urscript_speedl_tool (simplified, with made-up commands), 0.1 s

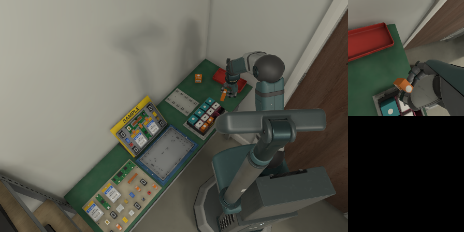R 215 1192 814, -59 80 13, 78 60 -17, 15, tips 17 48 120, 23 76 101, 5 78 107. Base. Camera 2134, -4 87 49, 100 5 0

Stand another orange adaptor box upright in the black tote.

speedl(in_tool([-0.227, -0.017, 0.020, 0.01, 0.64, 0.82]), a=5)
rq_move(254)
set_thumb([0.000, 0.000, 0.000])
set_index([0.000, 0.000, 0.000])
set_middle([0.000, 0.000, 0.000])
set_base([0.000, 0.000, 0.00])
